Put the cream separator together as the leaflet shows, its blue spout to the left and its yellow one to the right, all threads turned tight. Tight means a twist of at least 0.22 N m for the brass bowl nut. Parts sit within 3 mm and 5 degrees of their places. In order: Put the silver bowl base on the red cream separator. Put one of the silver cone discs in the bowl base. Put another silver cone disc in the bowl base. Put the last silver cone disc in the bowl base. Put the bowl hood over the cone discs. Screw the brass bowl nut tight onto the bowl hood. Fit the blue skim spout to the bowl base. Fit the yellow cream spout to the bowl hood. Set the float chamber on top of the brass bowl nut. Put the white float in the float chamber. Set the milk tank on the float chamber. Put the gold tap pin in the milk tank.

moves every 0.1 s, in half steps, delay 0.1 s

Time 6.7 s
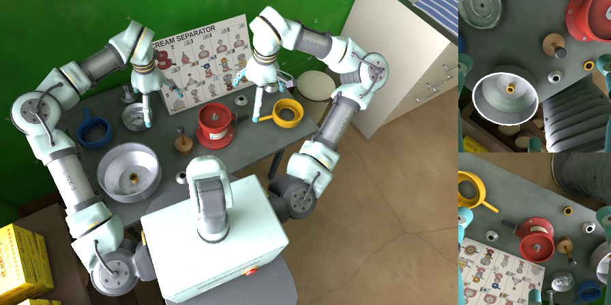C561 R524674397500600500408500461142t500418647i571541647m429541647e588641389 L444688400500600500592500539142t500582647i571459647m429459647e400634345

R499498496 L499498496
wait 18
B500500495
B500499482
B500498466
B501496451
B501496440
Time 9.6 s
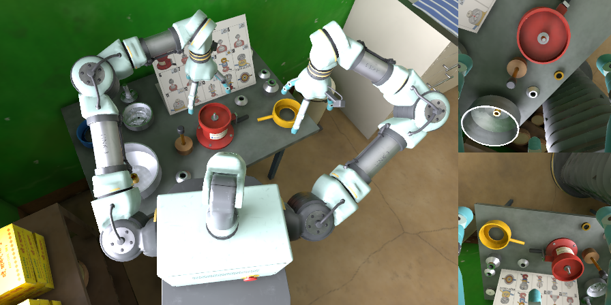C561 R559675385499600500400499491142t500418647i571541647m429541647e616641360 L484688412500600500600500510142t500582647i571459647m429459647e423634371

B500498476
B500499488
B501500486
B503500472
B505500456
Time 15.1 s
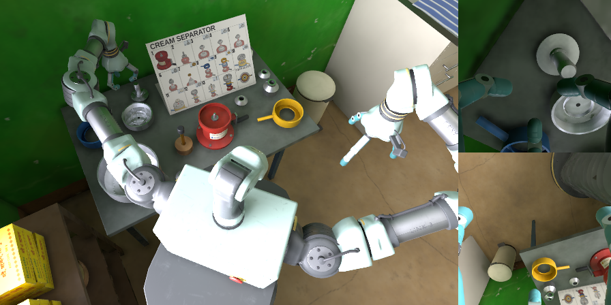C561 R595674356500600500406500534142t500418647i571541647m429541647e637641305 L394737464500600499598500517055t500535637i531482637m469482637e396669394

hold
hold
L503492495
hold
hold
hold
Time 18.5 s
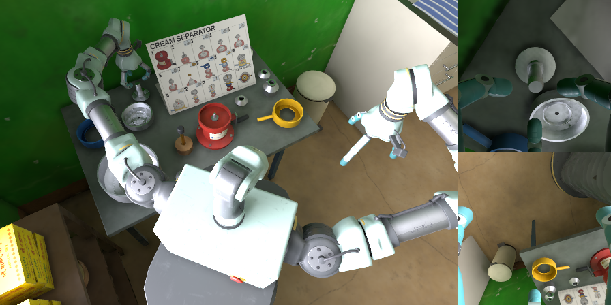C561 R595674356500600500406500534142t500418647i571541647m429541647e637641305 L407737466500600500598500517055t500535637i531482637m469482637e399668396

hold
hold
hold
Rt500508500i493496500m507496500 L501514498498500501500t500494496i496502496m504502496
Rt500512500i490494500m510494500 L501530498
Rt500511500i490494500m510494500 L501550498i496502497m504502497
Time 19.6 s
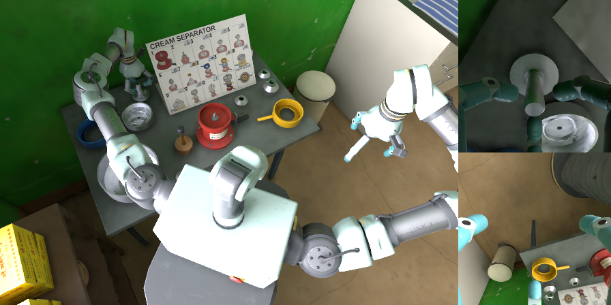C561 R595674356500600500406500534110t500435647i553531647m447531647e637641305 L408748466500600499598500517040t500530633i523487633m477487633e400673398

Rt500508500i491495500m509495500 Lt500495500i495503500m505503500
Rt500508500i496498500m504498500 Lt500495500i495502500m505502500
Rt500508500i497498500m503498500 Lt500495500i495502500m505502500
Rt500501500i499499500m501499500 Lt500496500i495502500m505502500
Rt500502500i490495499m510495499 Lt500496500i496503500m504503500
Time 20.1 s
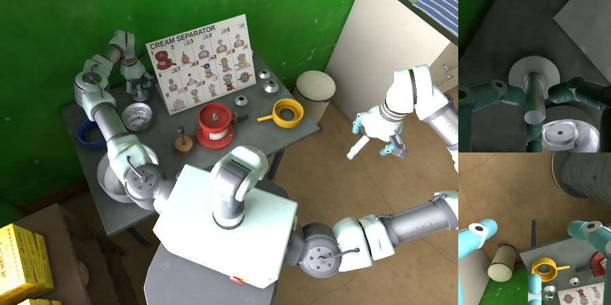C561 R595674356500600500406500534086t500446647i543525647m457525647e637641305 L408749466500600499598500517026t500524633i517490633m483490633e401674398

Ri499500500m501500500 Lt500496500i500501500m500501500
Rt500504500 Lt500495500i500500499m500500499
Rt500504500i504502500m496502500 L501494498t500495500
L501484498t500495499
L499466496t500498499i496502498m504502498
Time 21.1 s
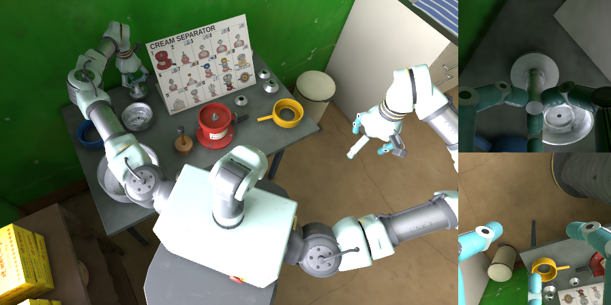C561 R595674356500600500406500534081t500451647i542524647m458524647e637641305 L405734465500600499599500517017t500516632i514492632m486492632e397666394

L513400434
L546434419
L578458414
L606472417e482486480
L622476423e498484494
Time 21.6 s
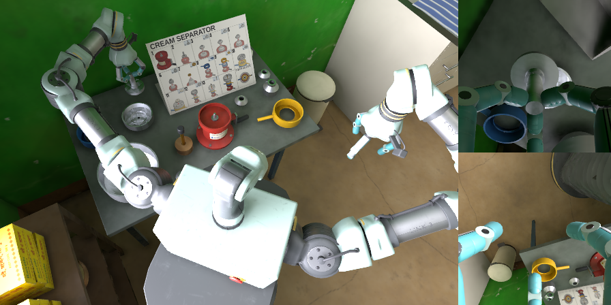C561 R595674356500600500406500534081t500451647i542524647m458524647e637641305 L410719453500600500598500517017t500516632i514492632m486492632e388660386

L630478428e512482507
L633478431
L632476435
L632476437
L632476437
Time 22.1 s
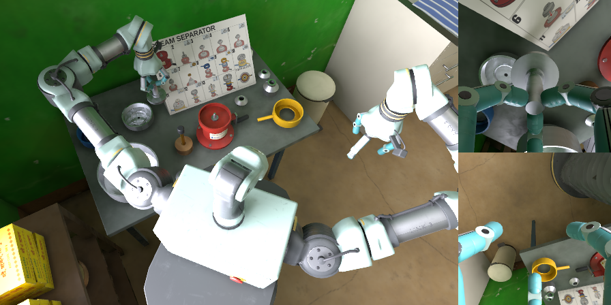C561 R595674356500600500406500534081t500451647i542524647m458524647e637641305 L436715440499600500598501517017t500516632i514492632m486492632e390657387

L635476439
L633476441
L633478441
L634478443
L634478443
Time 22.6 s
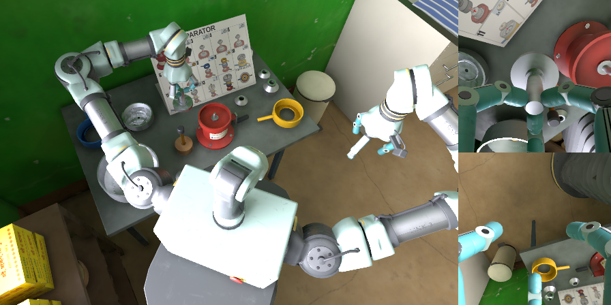C561 R595674356500600500406500534081t500451647i542524647m458524647e637641305 L463711429499600499598501517017t500516632i514492632m486492632e401653395

L634476443
L634476443e611474542
L634478443e616478539
L634478443e621478533
L634480443e626482528
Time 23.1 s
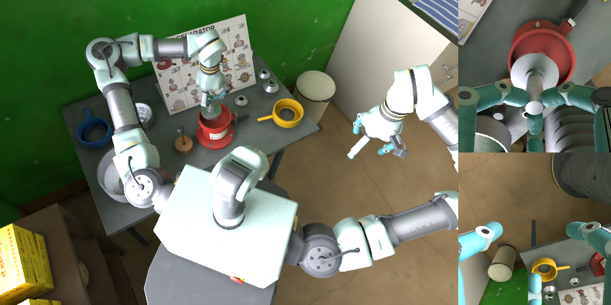C561 R595674356500600500406500534081t500451647i542524647m458524647e637641305 L490707418499600499598501517017t500516632i514492632m486492632e421648404

L634480443e630484521
L634482443e634486513
L634484443
L632488443m517508488
L625492447
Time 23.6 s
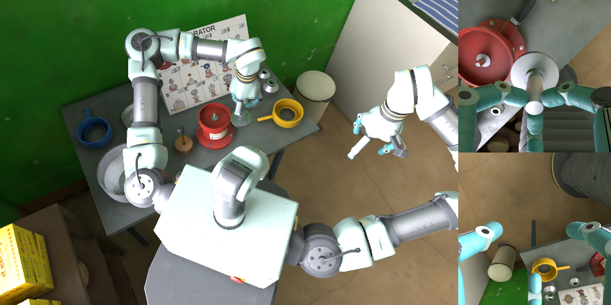C561 R595674356500600500406500534081t500451647i542524647m458524647e637641305 L517704408499600499598501517017t500516632i514492632m486492632e447644408

L602502456
L574508467
L542508480
hold
L503498495
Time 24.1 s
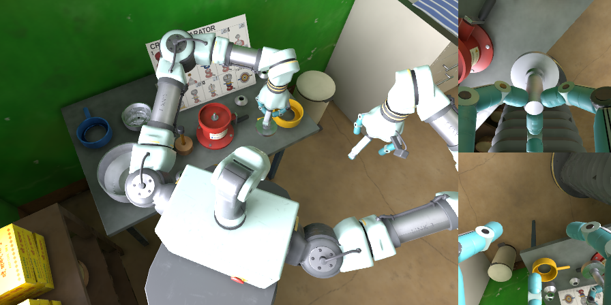C561 R595674356500600500406500534081t500451647i542524647m458524647e637641305 L537705400499600499598501517017t500516632i514492632m486492632e468644407

hold
hold
hold
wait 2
R495496497 L494498500
hold
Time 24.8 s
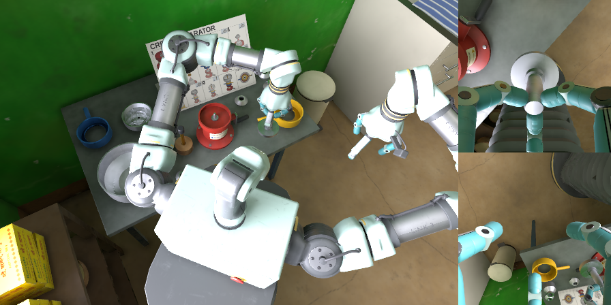C561 R595674356500600500406500534081t500451647i542524647m458524647e637641305 L538705399500600499598501517017t500516632i514492632m486492632e468645407

R495494497
R495496497 L496496499
hold
hold
B500500501
B500498506
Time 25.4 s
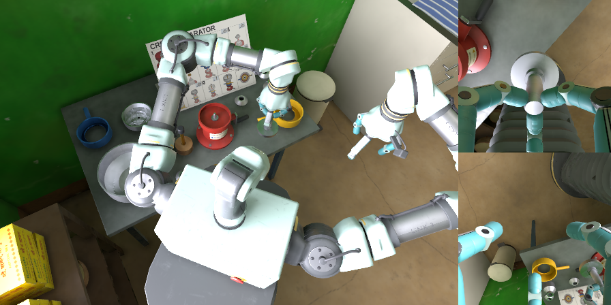C561 R595674355500600500406500534081t500451647i542524647m458524647e637641305 L538706399500600499598501517017t500516632i514492632m486492632e468645407

B501494515
B502490526
B503487535
B504484543
B505481551
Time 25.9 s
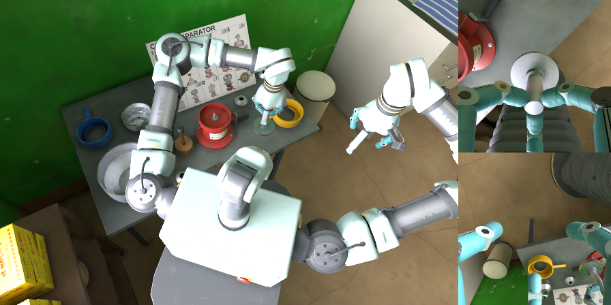C561 R594674361500600500404500528081t500451647i542524647m458524647e639641314 L534705401500600499597500524017t500516632i514492632m486492632e464645404

B505479558
B506476565
B506474570
B507473575
B508472579
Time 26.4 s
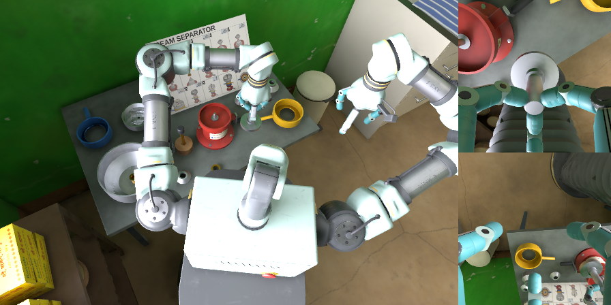C561 R589674380500600500400500506081t500451647i542524647m458524647e644641344 L522706406500600499589500545017t500516632i514492632m486492632e453645393

B508470581
B508469582
B508470583
R499496496 B508470583
B508471580
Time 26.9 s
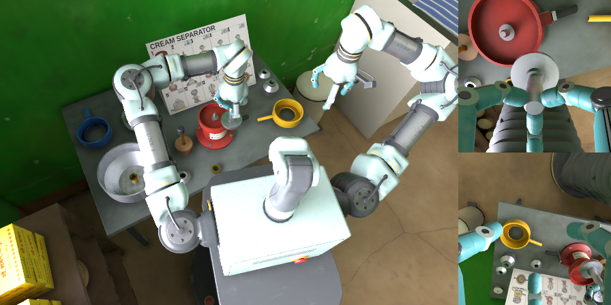C561 R576674402500600500403500476081t500451647i542524647m458524647e639641384 L504706407500600499572501570017t500516632i514492632m486492632e442645374

B507472577
B507473573
Lm517507488 B506475568
B506477562
B505480555
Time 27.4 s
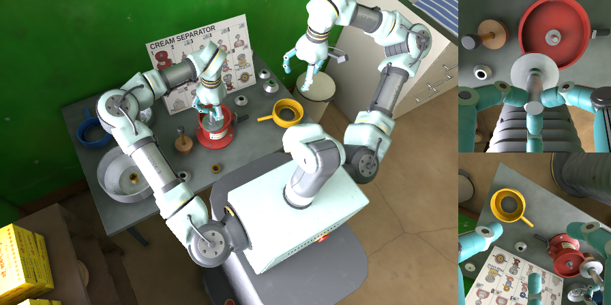C561 R558674419500600499414500450081t500451647i542524647m458524647e623641419 L488706403500600499550500587017t500516632i514492632m486492632e437645354

B504483548
B503486539
B502489531
B502492522
B501495512
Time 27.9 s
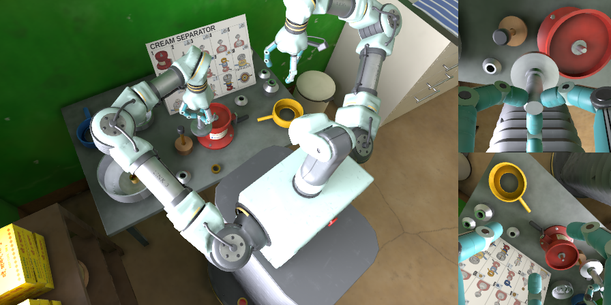C561 R546674426500600499423500436081t500451647i542524647m458524647e610641437 L479706399501600499535500594017t500516632i514492632m486492632e437645342

hold
hold
hold
hold
hold
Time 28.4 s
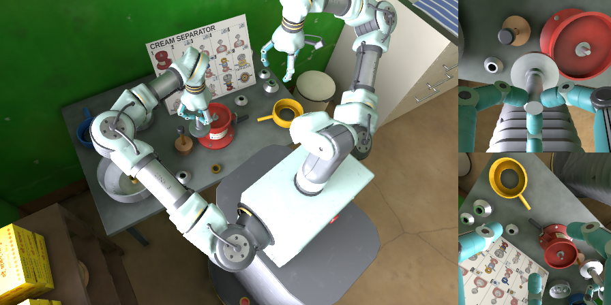C561 R544674427500600500425500434081t500451647i542524647m458524647e608641439 L478705398501600499533500595017t500516632i514492632m486492632e437645341

hold
R502512514500490500500 L513496517
R501526533500480500500 L527496538
R501546558500468500500 L546500568
R504558576500460500500 L558504590
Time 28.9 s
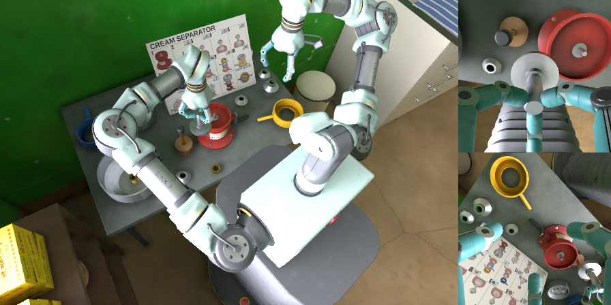C561 R544676429500600499427500431081t500451647i542524647m458524647e609642439 L479705401501600499533500595017t500516632i514492632m486492632e439645343

R504566584500454500500 L559512594
R505570588502452499500 L553518581
R503572586502452501500 L535518553
R502572584502452501500 L519516526
R502572584502452501500 L506508509
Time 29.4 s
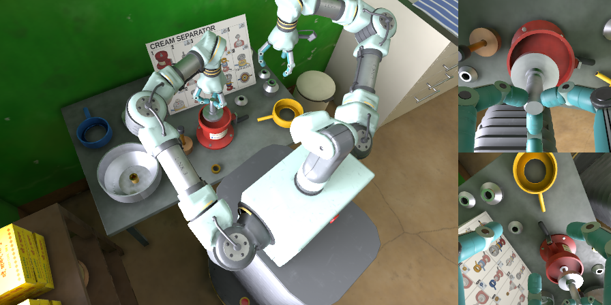C561 R545689446500600499451499413081t500451647i542524647m458524646e612649441 L490709418501600499533501595017t500516632i514492632m486492632e453647357

R502572584502452499500 Li482508487
R505572586502452499500
R505574586502452499500
R504576584502452501500
R504576582502450501500
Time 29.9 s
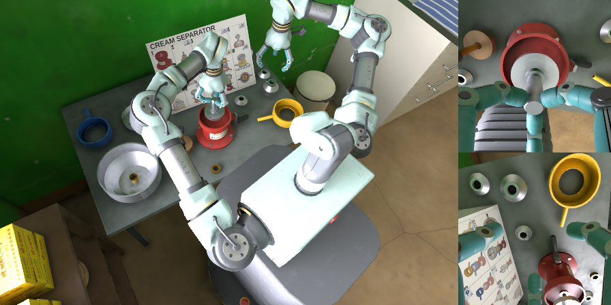C561 R545704464500600499483499401081t500451647i542524647m458524646e611655443 L490710419501600499533501595017t500516632i514492632m486492632e455648358

R504576582502450501500
R504576582502452501500
R503578580502452499500
R503580578502452499500
R502582576502452499500
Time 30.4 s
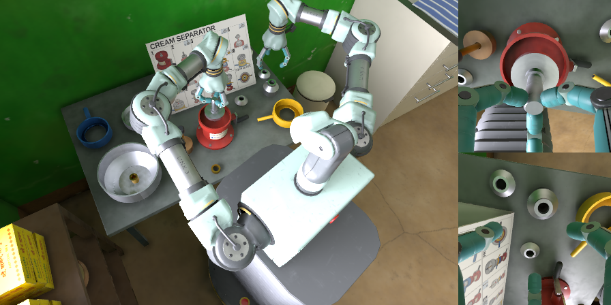C561 R545720481500600499517499401081t500451647i542524647m458524646e607662446 L490710419501600499533500595017t500516632i514492632m486492632e454648358

R503584574502452501500
R504586569502452501500
R503590565502452501500
R503590555502452501500
R501586543502458499500
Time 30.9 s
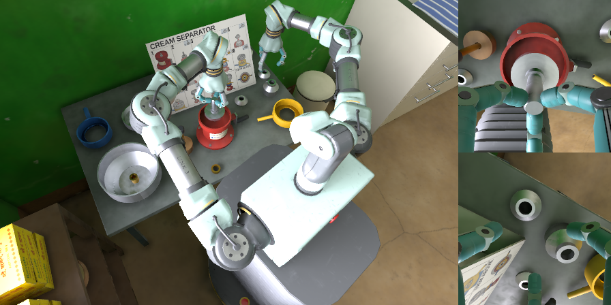C561 R546738496500600499549499413081t500451647i542524647m458524646e597670448 L490710419500600499533500595017t500516632i514492632m486492632e454648358

R501568527502468499500
R501546512
R501522504 L501496496
hold
hold
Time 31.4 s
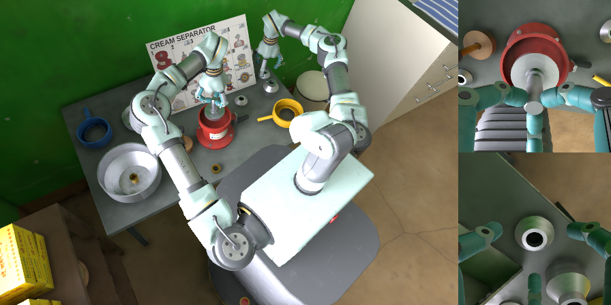C561 R546752503500600499565499424081t500451647i542524647m458524646e590678449 L490710419501600499533501595017t500516632i514492632m486492632e454648358

hold
hold
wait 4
L501510496
L501522496
L501530496498500501500
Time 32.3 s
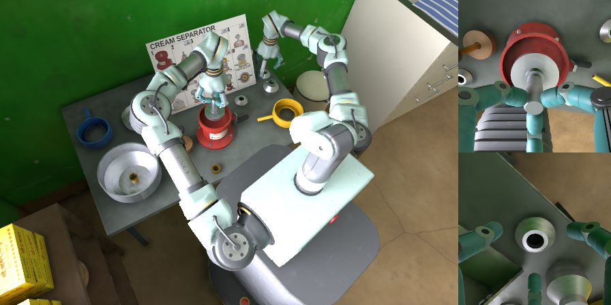C561 R546752503500600500565500424081t500451647i542524647m458524646e590678449 L491711419501600499533501595017t500516632i514492632m486492632e454649359

L499530496
L499524496
L501518496
L501508496
hold
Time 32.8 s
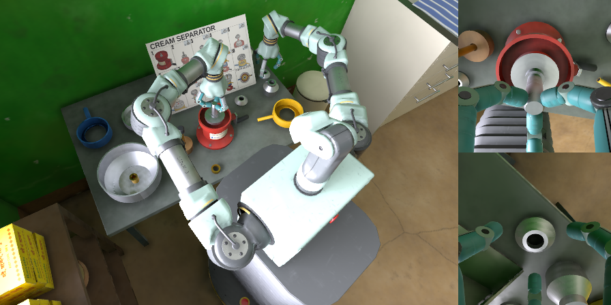C561 R546752503500600500565500424081t500451647i542524647m458524646e590678449 L490717419500600498533502595017t500516632i514492632m486492632e454652359

hold
R500510494t500504500i496498500m504498500 L499498498t500492494i486506490m514505491
R500524492t500505499i496497499m504497499 Lt500497498i495502497m505502497
R500538492t500505499i496497499m504497499 L499494498t500501500i501500500m499500500
R500542494t500505497i496498497m504498497 L501490496t500502500i502499500m498499500
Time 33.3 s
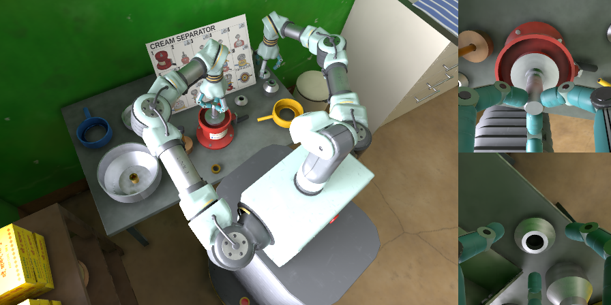C561 R546754503500600500565500424075t500454647i539523646m461523646e590679449 L490717419500600498533501595017t500516632i514492632m486492632e454653360

R501538496t500506494i495497494m505497494 L502480491500502500500t500504500i503499500m497499500
R501528496i495498494m505498494 L508470483500506500500t500504500i503498500m497498500
R501520496t500504494i496498494m504498494 L520472459500516500500t500512501i510494500m490494500
R501512496501498502500t500504494i496498494m504498494 L530482434500528500500t500514504i516491508m484490508
R501508496t500503496i496498494m504498494 L522502413500536500500t500518511i520489513m480488513
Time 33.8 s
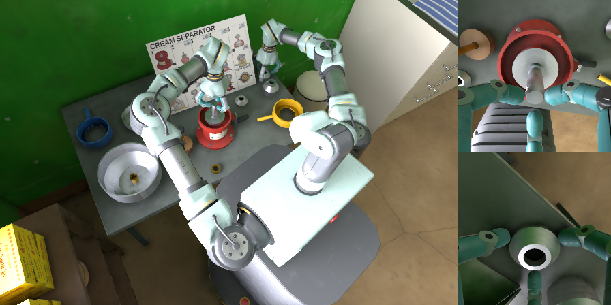C561 R546761502500600500565500424059t500462640i532519639m468519639e589683449 L492714417500600498535502593029t500523632i519489633m481489632e454650359

Rt500502498i496498495m504498495 L503522404500542500500t500520513i515491511
R501500496500500500500t500501502i499499500m501499500 L478540402500546500500i511494507m489494507
Rt500502503i496497500m504497500 L455554404500548500500
Rt500503503 L440562410500548500500i503498501
R501500496t500505499i495497497m505497497 L431566415499548498500
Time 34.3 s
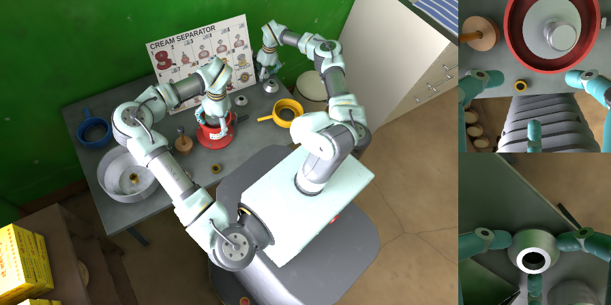C561 R546762502499600500566501425052t500464637i529517635m471517635e589684449 L492718400499600499560501580079t500548647i541476646m459476646e443651350

R501498496t500506497 L429568420499550498500
R501496496t500506496m504497497 L425568423500550500500
R503486495t500506497i495497497m505496497 L426570425500550500500
R503470495 L424570427500548500500
R502442493 L424572427500548500500
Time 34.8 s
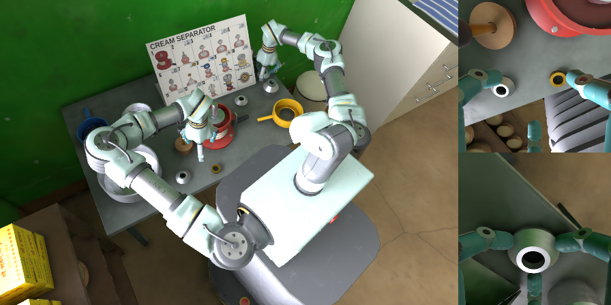C561 R545762502499600500566500425049t500467636i528516634m472516634e589684449 L477733384499600499584501554081t500548647i542476646m458476647e429657336

R499410490 L427574431500548500500
R496384478 L436572439500544500500
R494370462t500506497i494496497m507496497 L448566448500538500500
R492372440 L465550464500526500500
R488382416t500508497i492495497m509496497 L482534478
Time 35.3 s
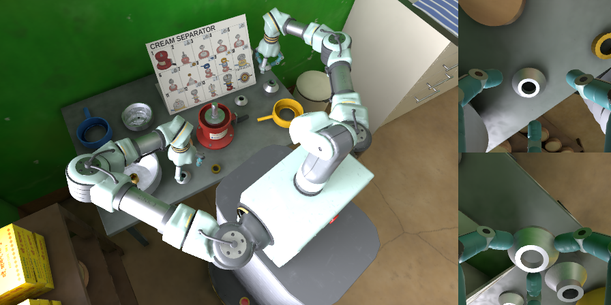C561 R545745500499600500566500425049t500466637i528516633m472515633e594674449 L464748371500600499597500525081t500548647i542476646m458476647e420665322

R483408393t500508496m509495496 L493518489500506500500
R476432374
R463450365
R451458364
R438458370
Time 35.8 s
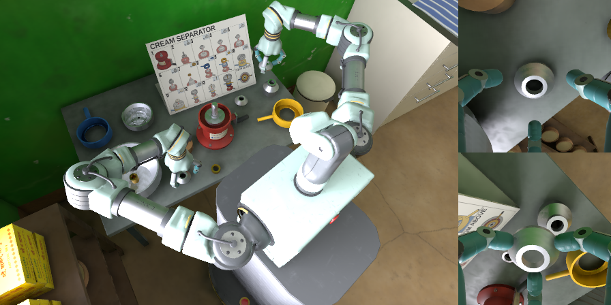C561 R541728480499600500566501425049t500467636i528516634m473516634e604664446 L461752369500600499598501519081t500548647i542476646m458476647e419667319

R425458375e454470504
R416456380e438470507
R409456386
R406456391
R401456394
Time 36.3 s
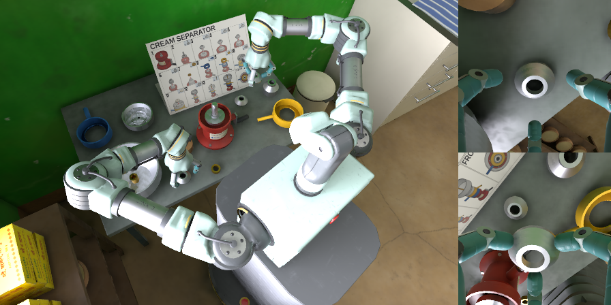C561 R527720455500600500566500425049t500467636i528516634m473516634e597659447 L461752369500600499598501519081t500548647i542476646m458476647e419667319

R399456397
R397456397
R396458400
R396464400
R402472406
